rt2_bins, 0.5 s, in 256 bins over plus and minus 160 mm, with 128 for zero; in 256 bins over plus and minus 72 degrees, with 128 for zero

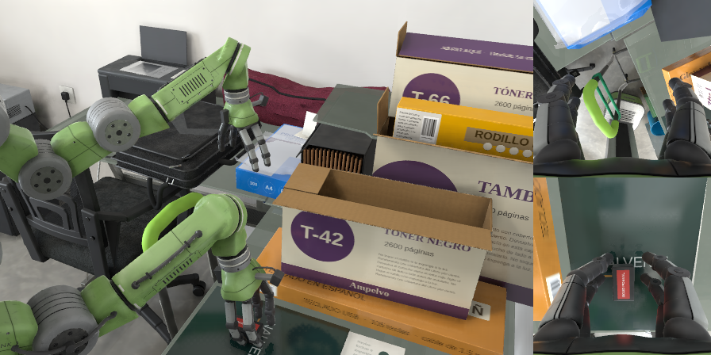R 513 -158 797, 20 -20 -96, -71 -71 0, 41, tips 18 -20 152, 18 37 152, -18 37 152, -18 -36 152. L 635 262 938, 7 -4 -100, 29 -96 5, 126, tips 18 74 147, 18 -74 147, -18 -74 147, -18 74 147. Camera 274 -805 1562, 31 79 -52, 93 -37 0

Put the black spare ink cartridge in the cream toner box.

0 128 128 129 128 129 128 255 128 158 113 128 123 130 128 121 128 128 140 128 128 128 128 128 128 128 0 128 128 128 128 128 128 128 128 128 128 128 128
